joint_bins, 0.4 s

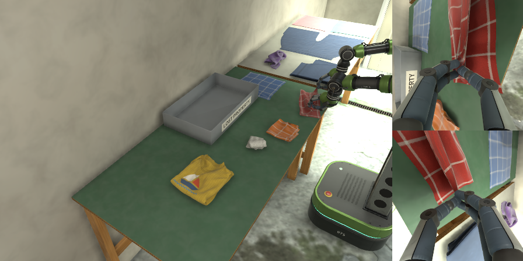R joints -23 -16 93 10 -74 20, 403 -78 56, 63 15 -76, 78 -9 62, 0, tips 0 -2 145, 12 3 146, -12 5 147. L joints -10 -25 96 15 -65 0, 374 131 52, 70 -23 -68, -71 -11 -69, 0, tips 0 8 146, 12 -5 147, -12 -4 147. Torso joints 813. Base. Camera 31 1598 1004, 48 -61 -62, -80 -59 -4

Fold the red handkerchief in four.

127 124 117 126 150 119 0 128 128 128 128 128 128 128 128 128 128 127 117 131 146 121 0 128 128 128 128 128 128 128 128 128 128 128 128 128
